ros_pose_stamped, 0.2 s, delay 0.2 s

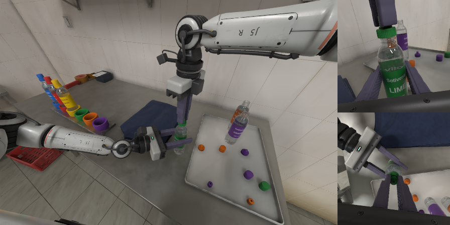R 460 42 219, 0 1 -100, 89 -45 0, 16. L 474 22 110, 57 -81 -17, -82 -57 0, 50. Base. Head 14 40. Camera 152 20 503, 74 18 -64, 24 -97 0
right_pose: {position: {x: 0.4605, y: 0.0423, z: 0.2187}, orientation: {x: -0.851, y: -0.525, z: -0.002, w: 0.003}}
right_gripper: {position: 0.0163}
left_pose: {position: {x: 0.4741, y: 0.0222, z: 0.1098}, orientation: {x: 0.679, y: -0.352, z: 0.571, w: 0.298}}
left_gripper: {position: 0.0503}
base: {forward: 0.0000, left: 0.0000, turn_left: 0.000}
head: {pan: 0.239, tilt: 0.700}

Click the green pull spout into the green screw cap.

right_pose: {position: {x: 0.4607, y: 0.0422, z: 0.2187}, orientation: {x: -0.851, y: -0.525, z: -0.002, w: 0.002}}
right_gripper: {position: 0.0393}
left_pose: {position: {x: 0.4739, y: 0.0224, z: 0.1096}, orientation: {x: 0.679, y: -0.352, z: 0.571, w: 0.298}}
left_gripper: {position: 0.0464}
base: {forward: -0.0001, left: 0.0000, turn_left: 0.000}
head: {pan: 0.242, tilt: 0.700}
